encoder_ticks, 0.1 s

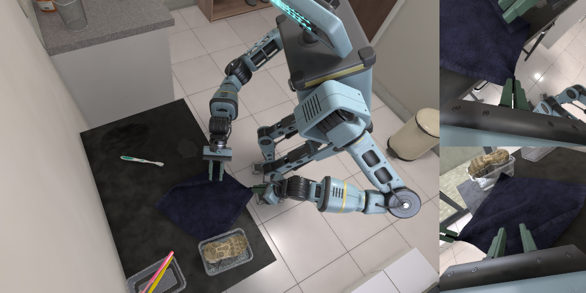R joints 81 -15 -76 66 -123 47 -14, 435 312 794, 6 75 -66, 100 -8 0, 30. L joints -38 44 34 142 -119 44 -19, 274 357 770, 53 -33 -78, -52 -85 0, 5. Torso joints 380. Camera 518 774 1796, -9 -51 -85, -100 5 7
2972,1872,1186,2801,652,2582,1887,30,1616,2554,2436,3663,696,2548,1826,5,380

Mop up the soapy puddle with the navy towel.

2972,1873,1185,2802,652,2582,1887,30,1615,2555,2435,3662,700,2547,1825,6,380
